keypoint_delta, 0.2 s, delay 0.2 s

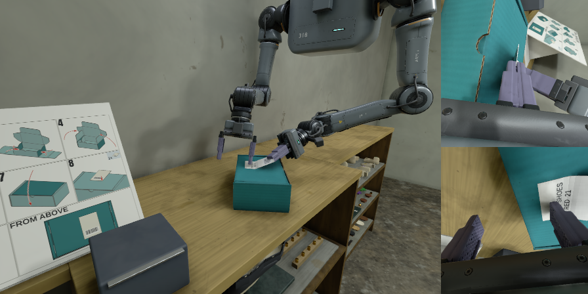R 44 242 702, -17 93 -31, 97 10 -22, 94. L 170 238 695, -77 32 -55, -42 -91 5, 0. Base. Camera 349, 0 28 96, 100 1 0

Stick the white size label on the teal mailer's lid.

R499504500496500501504500499 L525495504495489501507513499 B500500500
